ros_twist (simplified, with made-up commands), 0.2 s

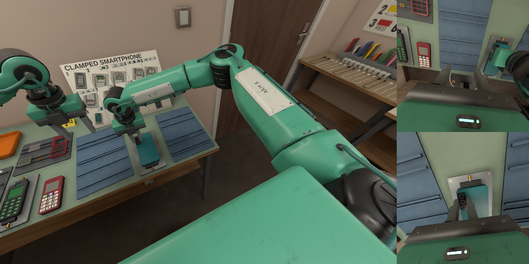R 612 30 42, 0 0 -100, -1 -100 0, 18. L 574 170 193, 0 0 -100, 0 -100 0, 58. Base. Camera 127 -33 551, 59 -29 -75, -44 -90 0

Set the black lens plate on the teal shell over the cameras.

right_twist: {linear: {x: 0.000, y: -0.001, z: -0.008}, angular: {x: 0.00, y: 0.00, z: 0.00}}
right_gripper: {position: 0.012}
left_twist: {linear: {x: 0.000, y: 0.000, z: 0.000}, angular: {x: 0.00, y: 0.00, z: 0.00}}
left_gripper: {position: 0.058}
cmd_vel: {linear: {x: 0.000, y: 0.000}, angular: {z: 0.00}}
